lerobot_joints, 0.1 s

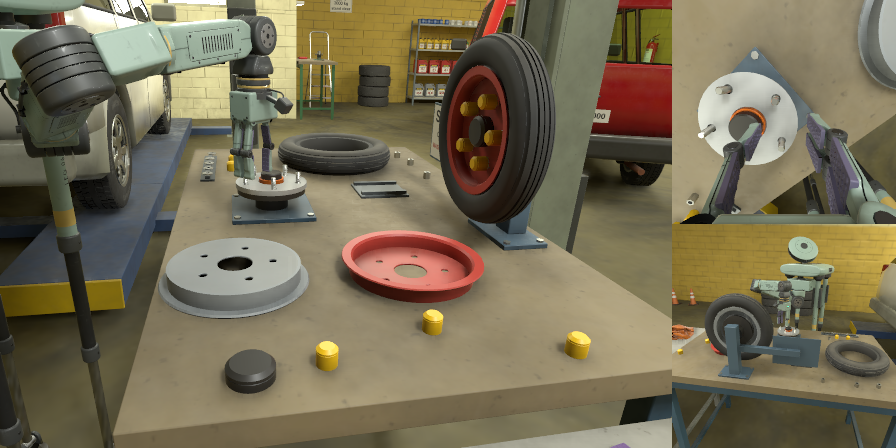R joints 55 109 -71 120 -65 96 93, 602 66 109, 0 -1 -100, -40 -92 0, 57. Torso joints 619. Base. Camera 885 -872 357, -12 93 -35, 99 14 3
{"j1.pos": 54.8, "j2.pos": 108.7, "j3.pos": -71.3, "j4.pos": 120.2, "j5.pos": -64.8, "j6.pos": 96.0, "j7.pos": 93.3, "grip.pos": 48, "t1.pos": 618.5, "forward.pos": 0.0, "left.pos": 0.0, "turn_left.pos": 0.0}

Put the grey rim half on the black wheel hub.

{"j1.pos": 59.4, "j2.pos": 108.3, "j3.pos": -69.2, "j4.pos": 119.5, "j5.pos": -64.0, "j6.pos": 98.2, "j7.pos": 89.3, "grip.pos": 73, "t1.pos": 618.5, "forward.pos": 0.0, "left.pos": -0.2, "turn_left.pos": 0.0}
